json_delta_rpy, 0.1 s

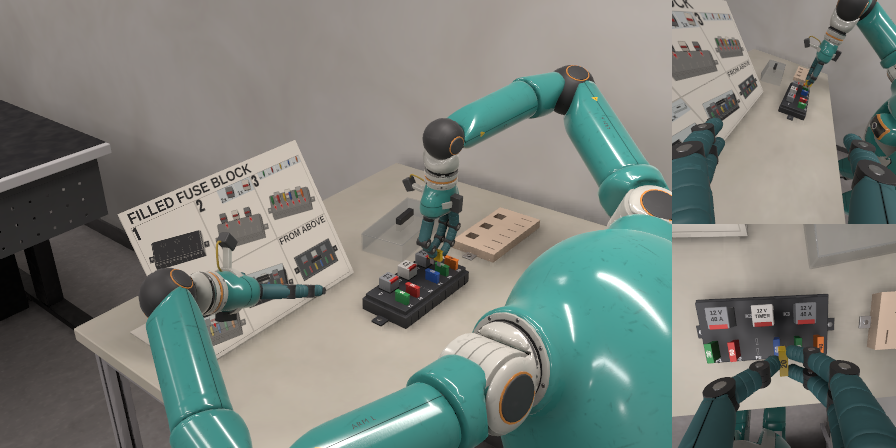R 427 -112 106, 8 -6 -100, 6 -100 6, 3, tips 0 -11 144, 12 10 146, -12 9 146. L 440 270 195, 18 -88 -44, -94 -29 19, 126, tips 0 75 145, 12 -74 147, -12 -74 147. Base. Camera -332 859 814, 64 -60 -47, -70 -72 -4

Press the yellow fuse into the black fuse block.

{"right": {"position": {"x": -0.6, "y": 13.5, "z": -6.3}, "grip": 0.00}}
